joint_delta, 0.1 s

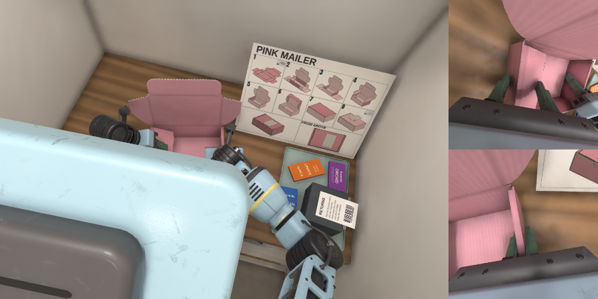R joints 47 30 -58 88 25 -65 46, 552 -185 21, 54 3 -84, 9 -100 2, 9. L joints 39 -4 -21 78 24 -86 27, 528 23 57, 24 -40 -89, -1 -91 41, 54. Torso joints 519. Base. Camera 117 -156 915, 44 -4 -90, 5 -100 6

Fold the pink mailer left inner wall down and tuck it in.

R490501494505462517515491 L501498500496503503498499 T499 B500500500
